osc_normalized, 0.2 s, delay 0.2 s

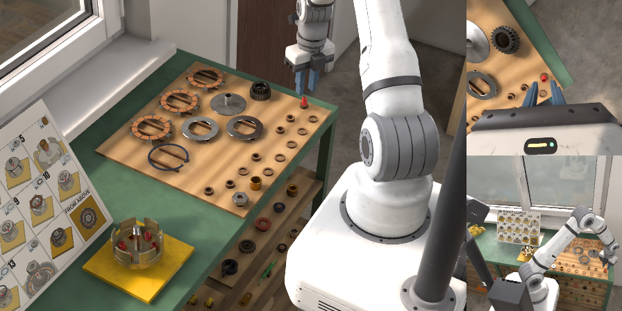R 413 -405 69, 0 1 -100, -50 -86 -1, 25. Base. Camera -191 1011 1192, 37 -65 -66, -86 -51 2

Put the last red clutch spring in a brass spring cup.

[0.006, 0.004, -0.086, 0.000, 0.000, 0.000, 0.54, 0.000, 0.000, 0.000]
